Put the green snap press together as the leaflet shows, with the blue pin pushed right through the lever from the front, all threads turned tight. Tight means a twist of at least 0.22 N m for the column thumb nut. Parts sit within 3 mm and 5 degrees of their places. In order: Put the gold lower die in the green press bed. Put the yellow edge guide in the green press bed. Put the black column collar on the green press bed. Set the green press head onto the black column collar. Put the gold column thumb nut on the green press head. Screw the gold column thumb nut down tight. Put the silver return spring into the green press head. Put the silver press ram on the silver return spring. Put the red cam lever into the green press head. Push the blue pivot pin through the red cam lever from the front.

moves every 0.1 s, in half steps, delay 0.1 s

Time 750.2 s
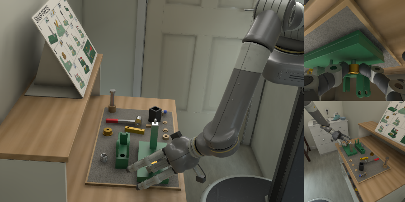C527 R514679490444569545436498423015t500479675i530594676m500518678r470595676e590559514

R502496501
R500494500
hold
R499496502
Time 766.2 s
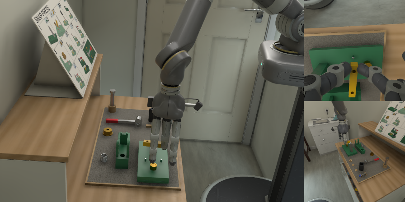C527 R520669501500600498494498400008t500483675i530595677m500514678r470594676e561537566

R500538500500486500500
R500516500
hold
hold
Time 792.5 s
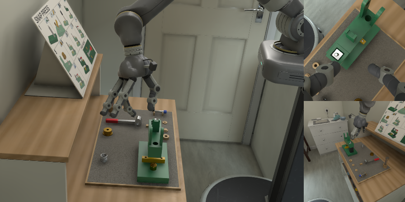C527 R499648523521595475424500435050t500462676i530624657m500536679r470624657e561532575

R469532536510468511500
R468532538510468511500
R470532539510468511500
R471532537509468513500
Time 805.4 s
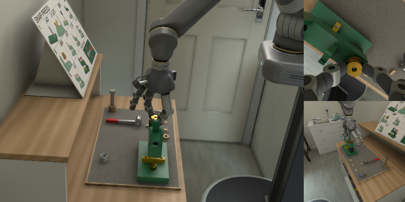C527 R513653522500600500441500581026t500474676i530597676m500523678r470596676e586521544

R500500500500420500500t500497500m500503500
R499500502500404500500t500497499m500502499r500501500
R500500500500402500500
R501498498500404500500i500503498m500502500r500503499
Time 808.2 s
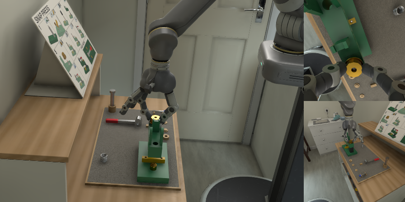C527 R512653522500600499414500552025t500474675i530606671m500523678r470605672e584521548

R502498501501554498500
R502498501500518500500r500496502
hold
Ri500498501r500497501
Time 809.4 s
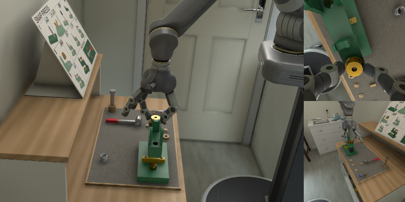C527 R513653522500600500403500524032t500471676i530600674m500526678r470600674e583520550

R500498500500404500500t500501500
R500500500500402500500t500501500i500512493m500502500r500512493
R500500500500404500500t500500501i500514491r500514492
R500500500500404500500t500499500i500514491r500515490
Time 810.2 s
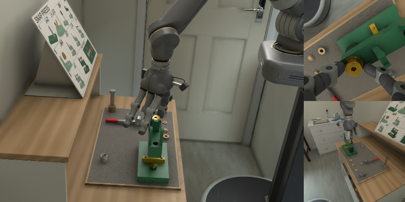C527 R513653522500600500442500419034t500470676i530619662m500528678r470620661e577519561

R503500499500500500500i500504497r500505496
R500500500t500504500i500503497m500495500
R500500500500502500500m500494500r500506495
R500500500500506500500t500504500
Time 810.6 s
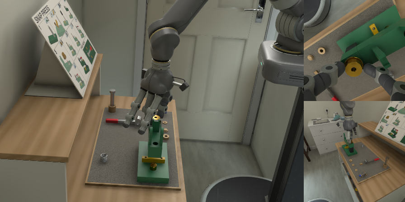C527 R513653522500600500441500419029t500472676i530622660m500525678r470624658e577520561

R500500500500508500500t500499500m500494500
R500500500500514500500t500506498i500503497m500490496r500499501
R500500500500546500500t500514495i500501500m500479491r500496504
R501500503500580500500t500520493i500497503m500472487r500492507
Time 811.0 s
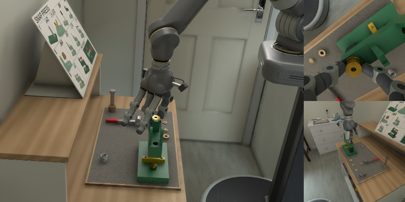C527 R513653522500600500433500426027t500472676i530619662m500522678r470624658e577519560

R501498503500594500500i500494505r500491507
R501498503500596500500t500519493i500492506m500472488r500492506
R501498503500596500500i500492506r500492506
R502498501500596500500r500492505
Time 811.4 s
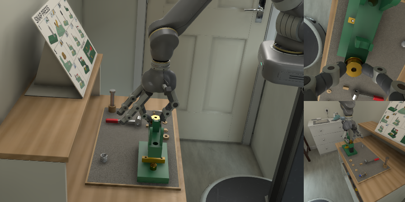C527 R513654522500600500400500498024t500474675i530610669m500522678r470613666e581520553

R502498501500596500500i500498501r500492505
R502498501500596500500
R502498501500596500500r500494503e520508463
R502498501500588500500i500497502r500494503
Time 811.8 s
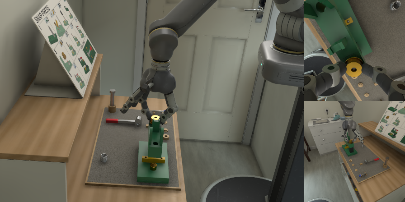C527 R513654522500600500426500567024t500474675i530608670m500522678r470605672e585521545

R502498501500554500500i500495503r500494503
Rr500494503
hold
Ri500498501r500496502
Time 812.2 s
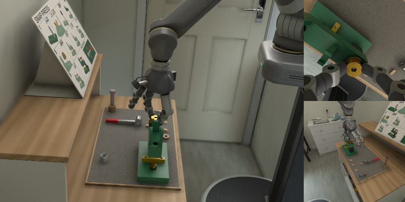C527 R513654522500600500444500583024t500474675i530603673m500522678r470598675e587522543

Rt500514495m500478491
R502498501500496500500t500505499i500501500m500492498r500501500
R502498501500486500500t500499500m500501500r500502499
R502498501500454500500t500498500m500502500
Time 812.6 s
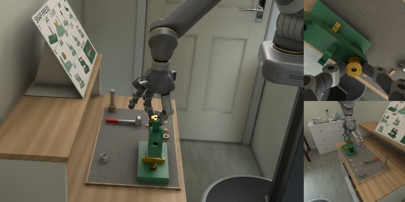C527 R513653522500600500440500580027t500473676i530604673m500523678r470597676e586522543

R502500501498420499500t500497500m500503500
R500500500498406499500t500497500i500499500
R498498499500404500500
R498498499500402500500t500500499i500501499
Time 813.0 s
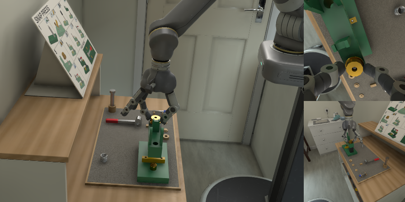C527 R513653522500600500403500524032t500470676i530603673m500526678r470598675e583520550

R500500500500402500500t500501500i500510493m500501500r500512493
R500500500500404500500t500501500i500512492r500515491
R500500500500404500500t500499501i500513491m500501500r500516490
R500500500500404500500i500512491r500515490
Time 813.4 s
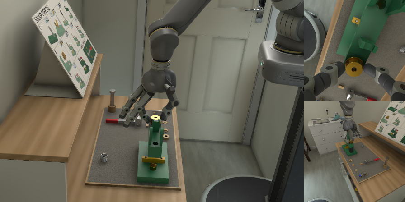C527 R513653522500600500413500451033t500471676i530614666m500527678r470611667e578519557

R500500500500410500500i500509493
R502500501500446500500i500506494r500508494
R502500501500482500500i500504496r500505496
Rm500501500
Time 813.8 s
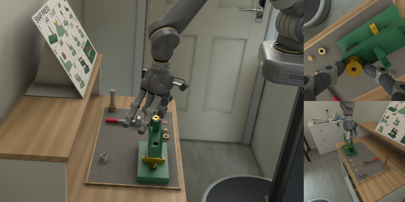C527 R513653522500600500442500418034t500470676i530621661m500527678r470623659e576519562

Ri500505496
Rt500505500i500505495m500495500r500501499
R500498500500504500500m500494500r500501499
R500498500500506500500t500506500
R500500500500506500500t500502499m500498499
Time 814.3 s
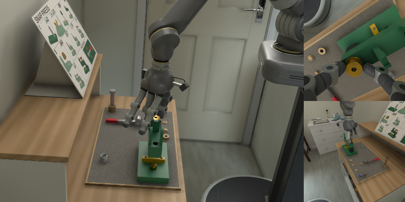C527 R513653522500600500441500419030t500472676i530621661m500525679r470624657e576519561

R500500500500514500500t500508497i500503497m500487495r500497502
R500500500500546500500t500515494i500499500m500477490r500494505e510500478
R500500500500580500500t500520492i500496503m500470487r500493506
R499498502500594500500i500494504r500492506
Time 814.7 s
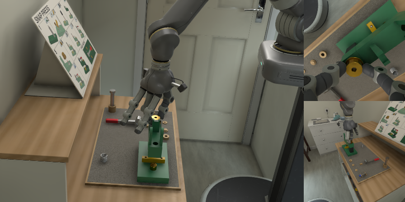C527 R513654522500600500422500438025t500474675i530616664m500523678r470621660e578519557

R499498502500596500500i500496503r500492506
R499498502500596500500i500498502r500492506
R499498502500596500500r500492505
R499498502500596500500i500500499r500492505
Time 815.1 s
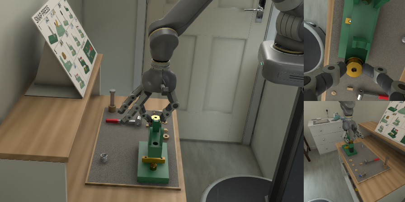C527 R513654522500600500400500507025t500474675i530608670m500523677r470612667e582520551

R501498503500596500500r500492505
R501498503500596500500i500497502r500492505
R502498501500588500500i500493504r500492505
R502498501500554500500
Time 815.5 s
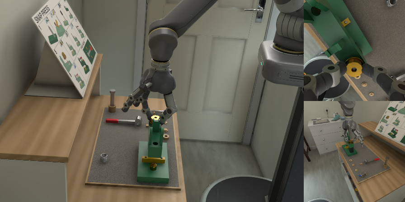C527 R513654522500600500431500573025t500474675i530607670m500523677r470602673e586521544

R502498501500518500500i500496502r500497501
Ri500497501
Ri500497501
Rt500514495i500498501m500479492r500499500
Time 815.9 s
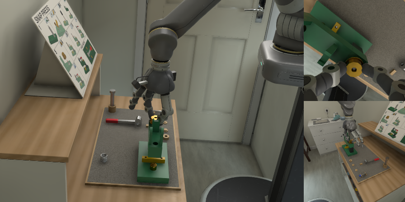C527 R513654522500600500444500583025t500474675i530600674m500523677r470598675e586522543

R502498501500496500500t500505499i500501500m500492498r500500501
R502498501500486500500t500499500i500502499m500501500
R501498503500452500500t500498500i500502499m500502500
R499500502500420500500t500497500m500502500r500499500
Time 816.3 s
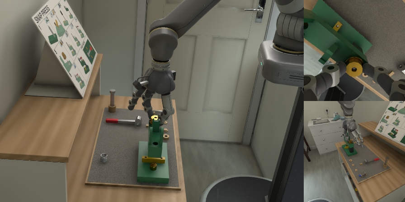C527 R513654522500600500430500572029t500473676i530601674m500525678r470598676e585521545

R500498500500406500500
R499498497500402500500
R500500500500402500500i500504498m500501500r500506497
R500500500500404500500e483498525
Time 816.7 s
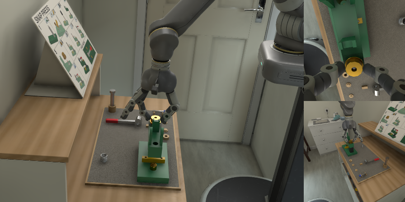C527 R513654522500600500400500505032t500471676i530602673m500526678r470598675e581520552

R500500500500404500500i500513492m500502500r500515491
R501500498500404500500i500514490r500515491
R500500500500404500500i500513491r500514490
R500498500500410500500t500499500i500511491r500512490
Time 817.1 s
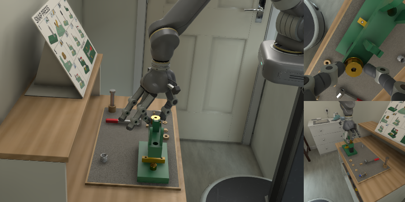C527 R513654522499600500424499436034t500471676i530616664m500528678r470614666e578519559

R500498500500444500500r500509492
hold
Rr500504497
Ri500503497
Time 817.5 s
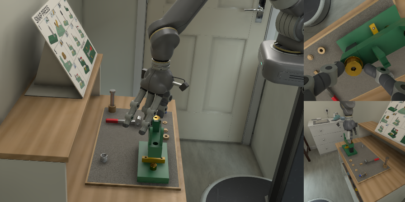C527 R513653522500600500442499419034t500470676i530618662m500528678r470623658e576519561

Rt500504500i500506494m500496500r500502499
R502500501501502498500t500505500m500495500
R502500501501504498500i500507494m500495500
R500500500500508500500t500499500m500495500
R500500500499514502500t500504499i500505496m500494498r500499501
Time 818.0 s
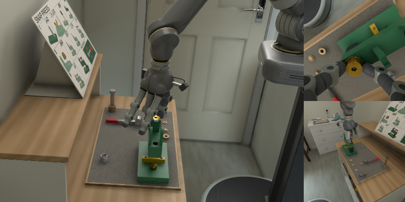C527 R513653522500600500440500420028t500473676i530619662m500525678r470625657e576520561

R500500500500546500500t500511496i500499500m500483494r500496503
R499500502500580500500t500519493i500494505m500474489r500492507
R499500502500594500500t500520493i500493506m500472488r500492507
R499500502500596500500t500520493i500492506r500492506
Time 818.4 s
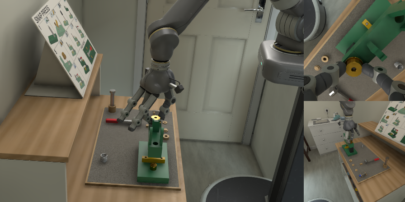C527 R513654522500600500412500453025t500474675i530620661m500522678r470620661e579519556

R499500502500596500500i500492506m500472488r500492506
R501500503500596500500i500492506r500492505
R501500503500596500500i500492505r500492505
R501500503500596500500i500492505r500492505e521508461
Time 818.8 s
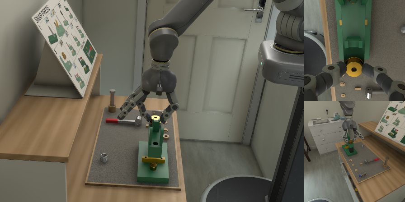C527 R513654522500600500404500526025t500474675i530611668m500523678r470610668e583520549

R502500501500594500500i500496503r500492505
R502498501500588500500i500495503r500493504
R502498501501554498500
R502500501500518500500i500501499r500497501
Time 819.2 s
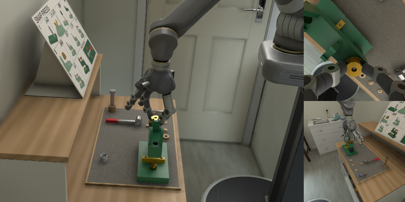C527 R513654522500600500437500578025t500474675i530607671m500523678r470602673e586521543

Rr500497501
hold
Rt500514495i500506497m500478492r500498501
R502498501501494498500t500505499i500500501m500492498r500501500
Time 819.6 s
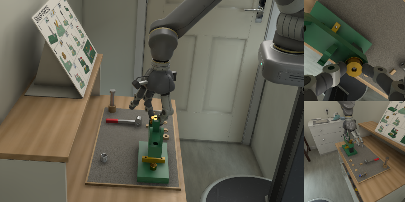C527 R513654522499600500444500583025t500474675i530602674m500523678r470598675e587522543

R502498501501484498500t500499500i500497502m500501500
R502500501500452500500t500498500m500502500
R500500500498420499500t500497500m500503500
R497500501498406499500
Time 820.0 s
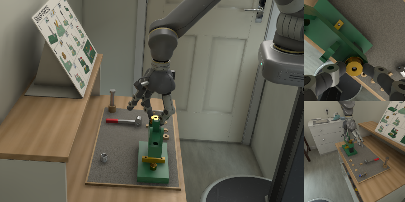C527 R513654522500600500424500565029t500473676i530600675m500525678r470599675e584521546

R498500499500402500500t500498500i500505497m500502500r500506496
R501498498500402500500
R500498500500404500500i500511493r500513492
R499500502500404500500i500513491r500515490
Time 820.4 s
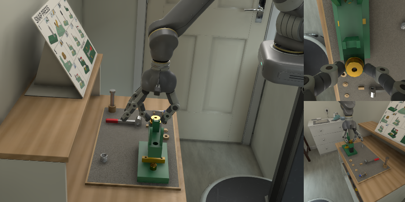C527 R513654522500600500400500496034t500470676i530604673m500527678r470604672e580520553

R500500500500402500500i500510493r500514490
R501500498498404499500i500512490r500512491
R502500501500412500500r500508493
R500500500500446500500i500509492r500506496
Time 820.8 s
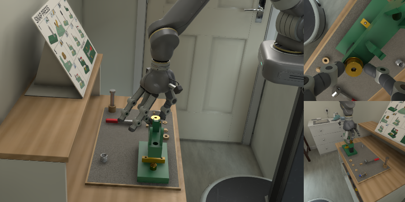C527 R513654522500600500429500429034t500470676i530615665m500528678r470620660e577520560

R500500500500482500500
hold
Ri500507494
Rt500504500m500495500
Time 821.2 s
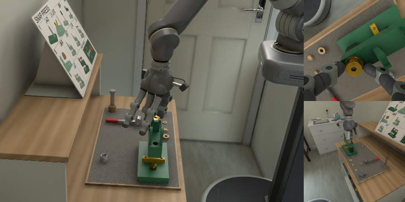C527 R513654522500600500442500419034t500470676i530618662m500528678r470624657e576520561

R500498500500504500500t500505500m500494500
R500500500500506500500
R500500500500506500500t500501500m500498499
R500500500500514500500t500507498i500499500m500488496r500497502
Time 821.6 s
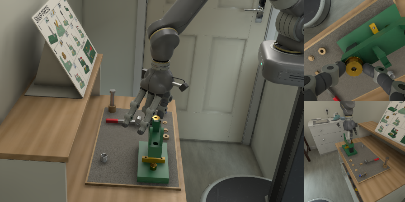C527 R513654522500600500439500420028t500472676i530623659m500525679r470624657e576520561

R500500500500546500500t500514495i500496503m500477491r500493506
R500500500500578500500t500519492i500493506m500471487r500492506
R500500500500594500500i500493505m500472488r500492506
R502498501500596500500t500519493i500494504m500472488r500492506
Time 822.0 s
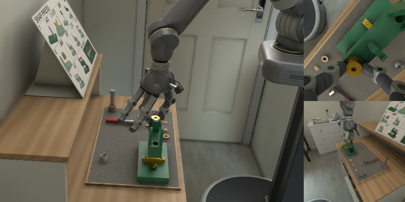C527 R513654522500600500416500445025t500474676i530616664m500522678r470619662e578520558

R502498501500596500500i500495504r500492505e521502466
R502498501500596500500i500492505r500492505
R502498501500596500500i500492505r500492505
R502498501500596500500i500495503r500492505
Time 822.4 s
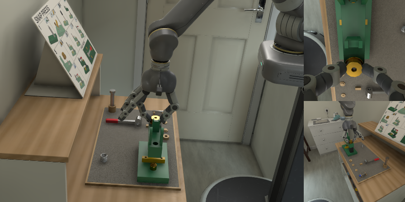C527 R513654522500600500403500526024t500474675i530608670m500522678r470608669e583521549

R502498501500596500500i500496502r500492504
R502498501500588500500i500497502r500492504
R502498501500554500500i500497502m500471488r500492504
Ri500497501
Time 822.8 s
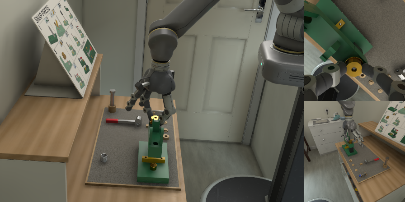C527 R513654522500600500441500581024t500474675i530602673m500522678r470599674e586522543

Ri500499500
hold
Rt500514495i500499500m500478491
R502498501500496500500t500505499i500499501m500492498
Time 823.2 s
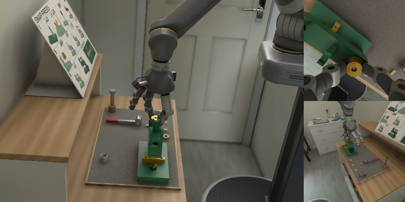C527 R513654522500600500444500583024t500474675i530601674m500522678r470595676e586522543

R502498501500486500500t500499500m500501500r500501500
R500498500500454500500t500498500m500502500
R500500500498420499500t500497500m500502500
R499500502498404499500
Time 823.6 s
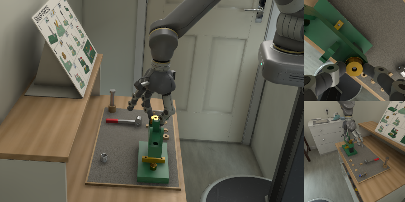C527 R513654522500600500424500566030t500472676i530600675m500526678r470596676e584521547

R499498502500402500500
R500498500500404500500i500507496m500502500r500508496
R501500498500404500500i500512492r500515492
R500500500500404500500i500512492
